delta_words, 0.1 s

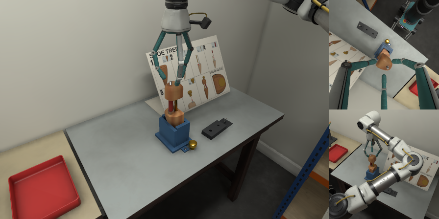R 29 304 587, -1 100 -1, -74 -2 -67, 54, tips 0 -33 200, 29 17 200, -29 16 200. Base. Camera 577, 0 59 81, 100 1 0

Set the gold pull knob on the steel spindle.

R right 25 up 14 near 15 ccw 3 close 9t500504499i495498499m505498499 B500500500
